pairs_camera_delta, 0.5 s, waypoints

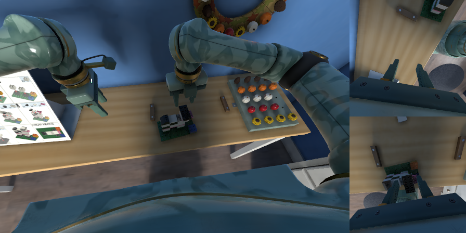R 33 -56 452, 0 48 88, 96 -23 13, 47. L -236 -34 412, 0 47 88, 29 84 -45, 47. Base. Camera 529, 0 -47 -88

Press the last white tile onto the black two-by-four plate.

R: position x=-24 y=-116 z=+120 rotation rx=+0.5 ry=+0.3 rz=+0.4 grip=-1 | L: position x=+0 y=+0 z=+0 | base forward=+0 left=+0 turn_left=+0.0
